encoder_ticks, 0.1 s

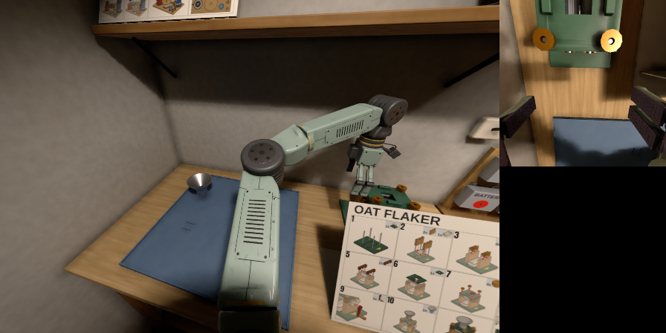R joints -1 108 82 72 75 103 31, 701 -352 182, 0 -1 -100, -97 24 -1, 120. Torso joints 600. Base. Camera 245 1 549, 83 1 -56, 1 -100 0
2032,3281,2978,2862,2901,3216,2397,120,600,0,0,2048

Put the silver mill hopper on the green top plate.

1941,3280,2960,2922,2888,3225,2417,120,600,0,0,2048
